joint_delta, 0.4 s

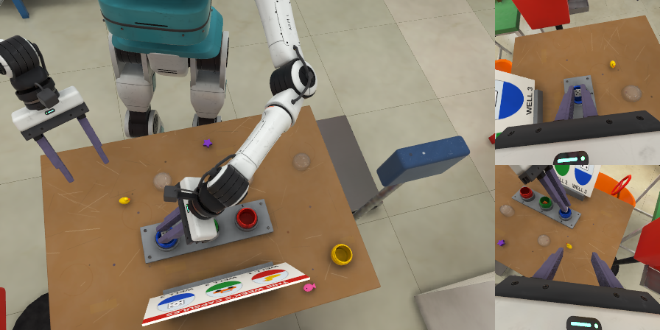R joints 50 35 -45 116 -126 88 21, 510 -92 141, 43 34 -84, 62 -78 0, 71. L joints 62 23 -54 62 -101 74 -45, 628 87 66, 17 -52 -84, -95 -31 0, 16. Torso joints 373. Base. Camera 835 212 925, -42 6 -91, -5 99 9

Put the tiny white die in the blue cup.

L491500497498496488493536 B500500500
